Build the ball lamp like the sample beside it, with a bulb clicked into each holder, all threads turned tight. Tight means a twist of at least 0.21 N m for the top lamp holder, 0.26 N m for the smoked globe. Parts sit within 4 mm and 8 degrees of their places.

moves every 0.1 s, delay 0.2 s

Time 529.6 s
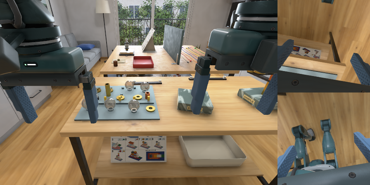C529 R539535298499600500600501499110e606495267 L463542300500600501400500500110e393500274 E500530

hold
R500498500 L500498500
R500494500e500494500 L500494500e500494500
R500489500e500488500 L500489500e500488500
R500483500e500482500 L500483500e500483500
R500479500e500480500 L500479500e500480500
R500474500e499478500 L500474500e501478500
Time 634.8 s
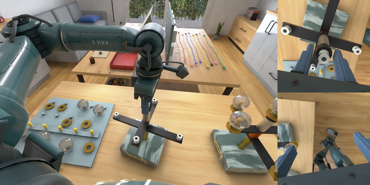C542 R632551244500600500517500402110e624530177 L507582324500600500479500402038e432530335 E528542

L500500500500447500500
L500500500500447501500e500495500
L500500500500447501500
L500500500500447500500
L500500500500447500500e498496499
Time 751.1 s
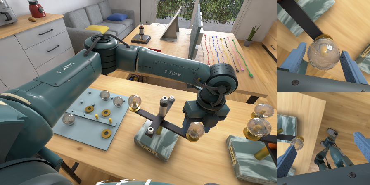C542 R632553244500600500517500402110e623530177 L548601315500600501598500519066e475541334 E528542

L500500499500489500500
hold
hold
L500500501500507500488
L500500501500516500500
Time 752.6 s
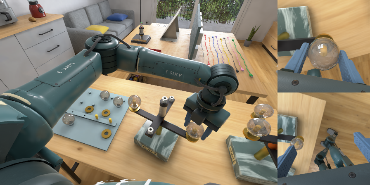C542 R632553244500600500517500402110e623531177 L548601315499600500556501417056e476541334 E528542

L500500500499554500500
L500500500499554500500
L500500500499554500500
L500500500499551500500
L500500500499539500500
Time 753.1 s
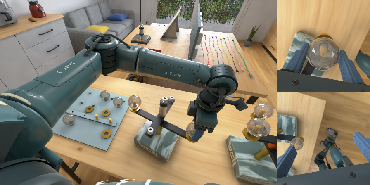C542 R632553244500600500517500402110e623531177 L548601315500600501460501408056e476541334 E528542

L500500500499526500500
L500500500500519500500
L500500500500517501500
L500500500500518501500
L500500500500520500500
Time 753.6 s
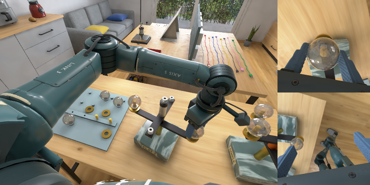C542 R632553244500600500517500402110e623531177 L548601315500600500416500446056e475541334 E528542

L500500500500532500500
L500500500500546500500
L500500500500553500500
L500500500500554500500
L500500500500553500500
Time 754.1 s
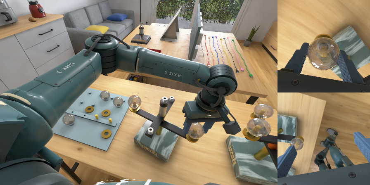C542 R632553244500600500517500402110e623531177 L548602315500600500400500504056e475541334 E528542

L500500500500553500500
L500500500500554500500
L500501500500551500500
L500500500500532500500
hold
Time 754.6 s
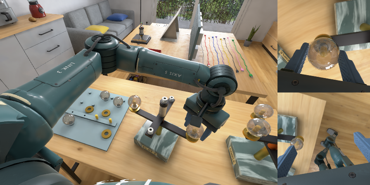C542 R632553244500600500517500402110e623531177 L548602315500600501449499586056e476541334 E528542

L500500500500502500500
hold
hold
L500500500500493500510
L500500500500484500500
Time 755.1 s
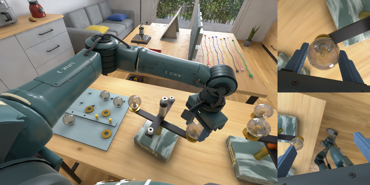C542 R632553244500600500517500402110e623531177 L548602315500600501467499594056e476541334 E528542

L500500500500468500500
L500500500500453500500e501497500
L500500500500446500500
L500500500500445500500
L500500500500445500500
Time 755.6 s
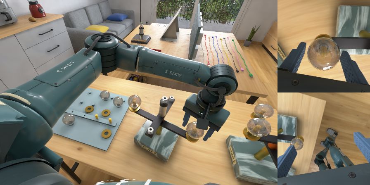C542 R632553244500600500517500402110e623530177 L548601315500600500422500562066e476540334 E528542

L499500500500445500500
L500500500500445500500
L500500500500445500500
L500500500500445500500
L500500500500445500500
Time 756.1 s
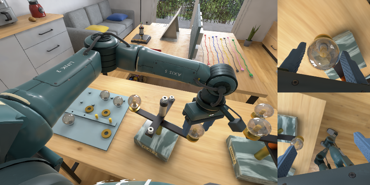C542 R632553244500600500517500402110e623530177 L548601314500600500406500466066e475540334 E528542

L500500500500445501500
L500500500500445501500
L500500500500445500500
L500500500500445500500
L500500500500445500500
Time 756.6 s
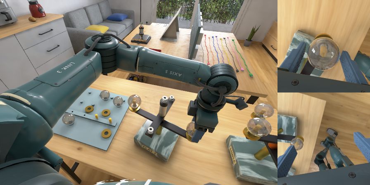C542 R632553244500600500517500402110e623530177 L548601315499600500481500402066e476540334 E528542

L500500500500445500500e500498500
L500500500500445500500
L500500500500445500500
L500501500500445501500
L500500500500445501500
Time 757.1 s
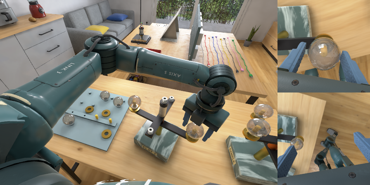C542 R632554244500600500517500402110e623531177 L548602315500600500574500433066e475541334 E528542

L500500500500445500500
L500500500501445500500
L500500500500445501500
L500500500500449501500
L500500500500468500500e501496500
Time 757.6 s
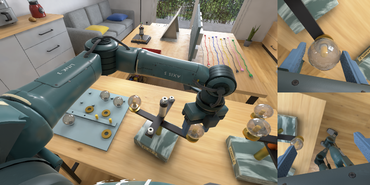C542 R632553244500600500517500402110e623531177 L548602315500600500596500529066e475542334 E528542

hold
L500500500500498500500
L500500500
hold
L500500500500502500487
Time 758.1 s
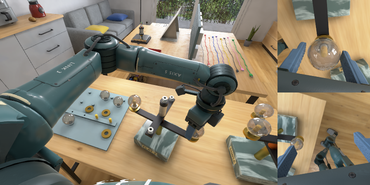C542 R632553244500600500517500402110e623530177 L548601315500600500577500563066e475541334 E528542

L500500500500507500500
L500500500500515500500
L500500500500531500500
L500500500500545500500
L500500500500551500495
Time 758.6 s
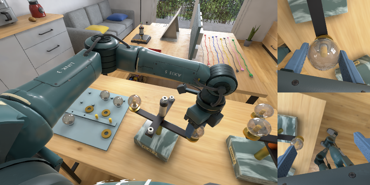C542 R632553244500600500517500402110e623530177 L548601315500600500587500549057e475541334 E528542

L500500500500552500500
L500500499500552500500
L500500499500552500500
L500500500499552500500
L500500500499552500500
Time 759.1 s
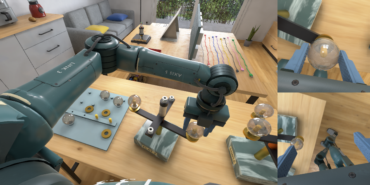C542 R632553244500600500517500402110e623530177 L548601315500600501591501458057e476541334 E528542

L500500500500552499500
L500500500499553499500
L500500500499552500500
L499500500499552500500
L499500500499552500500
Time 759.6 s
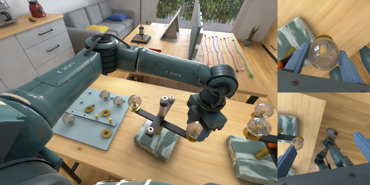C542 R632553244500600500517500402110e623530177 L548601315500600501516501401057e476541334 E528542

L499500500499552500500
L499500500499552500500
L500500500499550500500
L500500500499538501500
L499500500500525501500
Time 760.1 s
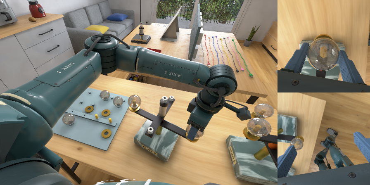C542 R632553244500600500517500402110e623530177 L548601315500600501428501430057e475541334 E528542

L499500500500518501500
L499500500500517501500
L500500500500517501500
L500500500500520501500
L500500500500532500500
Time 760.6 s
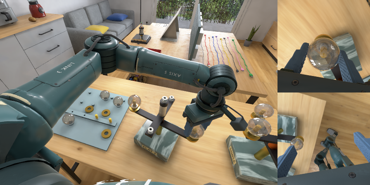C542 R632553244500600500517500402110e623530177 L548601314500600501405500468057e475541334 E528542

L500500500500542500500
L500500500500537500500
L500500500500525500500
L500500500500514500500
L500500500500509500500
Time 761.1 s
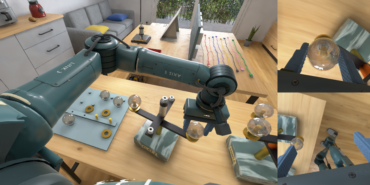C542 R632553244500600500517500402110e623530177 L548602314500600500404500526057e475541334 E528542

L500500500500507500500
L500500500500506500500
L500500500500506500500
L500500500500507500500
L500500500500511500500
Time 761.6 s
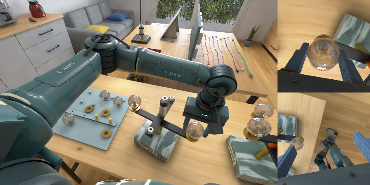C542 R632553244500600500517500402110e623530177 L548602314500600500409500541057e475541334 E528542

L500500500500516500500
L500500500500518500500e500497500
L500500500500518500500
L500500500500497500500
hold
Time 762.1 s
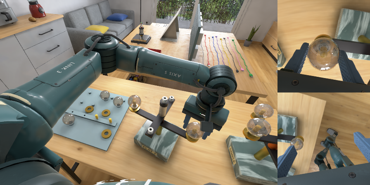C542 R632553244500600500517500402110e623531177 L548602315500600500422500563057e475541334 E528542

hold
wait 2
L500500500500502500504
L500500500500504500500
L500500500500506500500
L500500500500508500500
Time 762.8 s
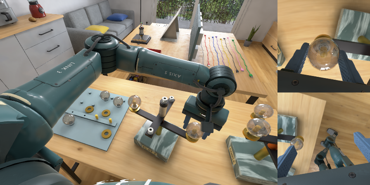C542 R632554244500600500517500402110e623531177 L548602315500600500419500559056e475541334 E528542

hold
hold
L500500500500503500514
hold
L500499500
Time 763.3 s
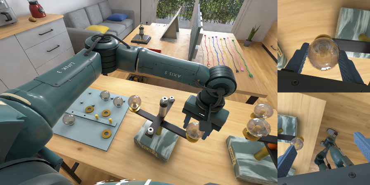C542 R632553244500600500517500402110e623531177 L548602315500600500423500563057e475541334 E528542

hold
hold
hold
L500491500
L500481500
L500475500
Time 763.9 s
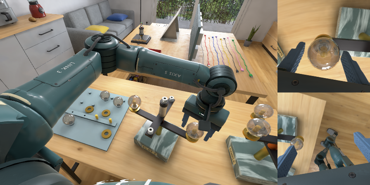C542 R632553244500600500517500402110e623531177 L548602314500600500424500565070e475540334 E528542

L499473502500499500500
L496466513500495500500
L492461526500491500500
L486472541500489500500
L480488551500489500500
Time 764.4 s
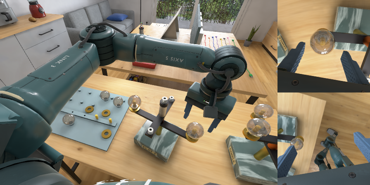C542 R632554244500600500517500402110e623531177 L547588317500600501422500563070e474534335 E528542

L474500554500488500500
L471506553500488500500
L466512548500488501500
L462515544500488501500
L456517538500488500500
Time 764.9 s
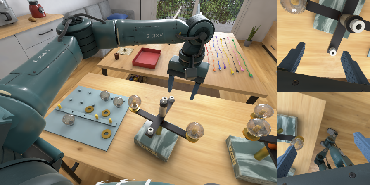C542 R632553244500600500517500402110e623531177 L536581342501600500411500545070e460532337 E528542

L452518530500489500500
L449521523500489500500
L448523518501488500500
L447527512500488501500
L448529508500488501500
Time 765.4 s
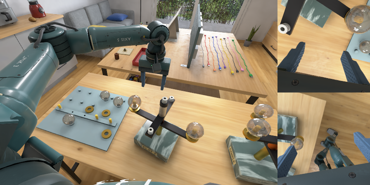C542 R632553244500600500517500402110e623531177 L512591362500600500403500524070e440537337 E528542

L449531506500488500500
L449532504500488500500
L450534503500488500500
L451535502500489500500
L453534501500489500500
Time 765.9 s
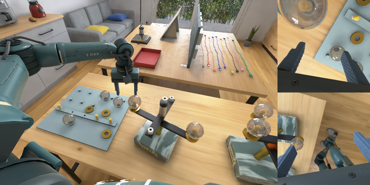C542 R632553244500600500517500402110e623531177 L483607366500600500400500501070e417543330 E528542

L457532500500489500500
L465528500500491500500
L473521500500494501500
L486511500500497501500
L496503500
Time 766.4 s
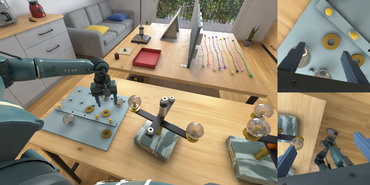C542 R632553244500600500517500402110e623531177 L460625367500600500402500481070e404547321 E528542

L500500500
hold
L500501500500500500490
L501508500
L501516500e505502504
L500523500
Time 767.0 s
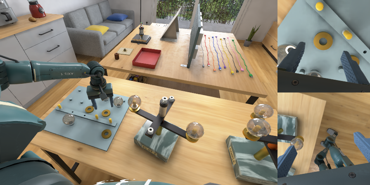C542 R632553244500600500517500402110e623531177 L456628367500600500402500479070e402547320 E528542

L500524501
L500521500
L500516500
L500509500
hold
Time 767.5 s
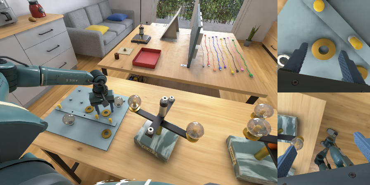C542 R632553244500600500517500402110e623531177 L456639367500600500402499479060e406550322 E528542

L500500500
hold
L500500500500500500480
hold
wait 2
L500498500500499500500
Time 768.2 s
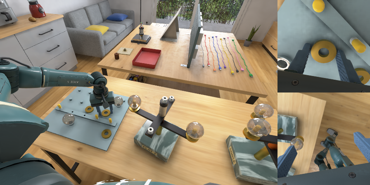C542 R632553244500600500517500402110e623531177 L456641367500600500402500479045e406551323 E528542

L501487500500496500493
L502473500501491499504
L507459499501481499500
L513449498500472500500
L521445498499467501500
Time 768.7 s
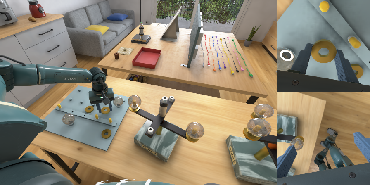C542 R632553244500600500517500402110e623531177 L456633367500600501405501469044e404549321 E528542

L526445497499466501500
L531447496500465500500e511484510
L535450495500465500500
L540453494500465500500
L544458493500465500500
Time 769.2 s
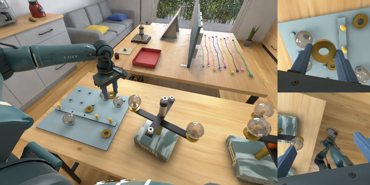C542 R632553244500600500517500402110e623530177 L470603365500600501441501419044e406541323 E528542

L549466491500465500500
L554475488500464500500
L557486485500464500500
L558497482500465500500
L555506481500466499500e546499511
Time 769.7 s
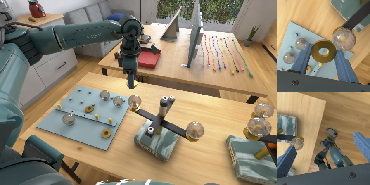C542 R632553244500600500517500402110e623530177 L496585360500600500503500400044e423535333 E528542

L551511480500468499500e541500507
L541512483500473499500
L530511487500480500500
L516506493500489500500
L505502498500496500500
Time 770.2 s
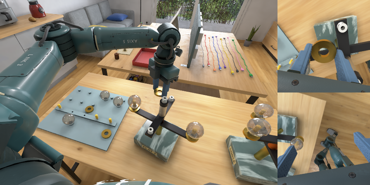C542 R632553244500600500517500402110e623531177 L522589350500600500556500417044e446535338 E528542

hold
hold
hold
hold
L511501502
L521504504
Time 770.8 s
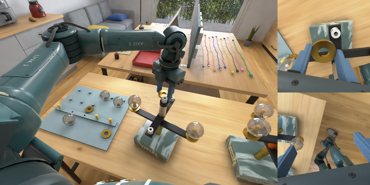C542 R632553244500600500517500402110e623530177 L525590349500600500561500421044e450536338 E528542

L522508504
L516510503
L508506502
L503502501
hold
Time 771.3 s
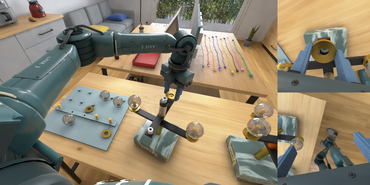C542 R632553244500600500517500402110e623530177 L534594350500600500561500421044e459537338 E528542

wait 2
L500502500
L500504500
L500505499
L500505499
L499505500
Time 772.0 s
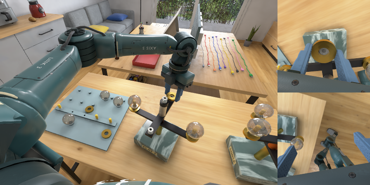C542 R632553244500600500517500402110e623530177 L534595350500600500561500421044e459538338 E528542

L500505500
L500505500
L500505500
L500505500
L500504500
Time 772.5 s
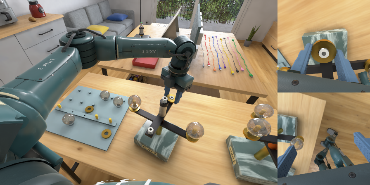C542 R632553244500600500517500402110e623530177 L534598350500600500561500421044e459540338 E528542

L500500500
hold
hold
hold
hold
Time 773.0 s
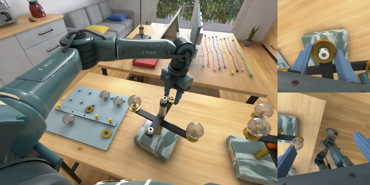C542 R632553244500600500517500402110e623531177 L534598350500600500561500421044e459540338 E528542

hold
L500500500500500500514
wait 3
L500499500
hold
hold
L500499500
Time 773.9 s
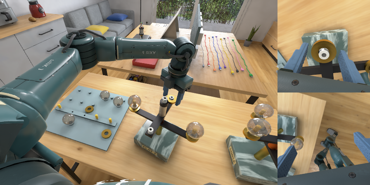C542 R632553244500600500517500402110e623530177 L534598350500600500561500421058e459540338 E528542

L500491500
L498481500
L488471502500504500500
L475467504500509500500
L461471506500512500500
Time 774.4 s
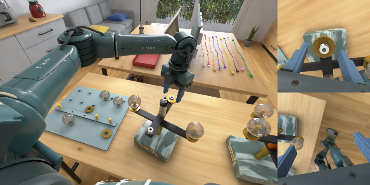C542 R632553244500600500517500402110e623530177 L533593350500600500560500420058e459538338 E528542

L450479506500513500500
L443488505500514500500
L441496504500514500500
L442506503500514500500
L444515502499514501500
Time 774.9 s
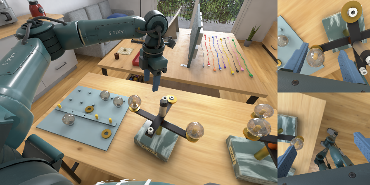C542 R632553244500600500517500402110e623531177 L508581353501600501540500408058e438533337 E528542

L446522501499514501500
L448527500500514500500
L450532501500514500500
L452535502500514500500
L455537502500514500500
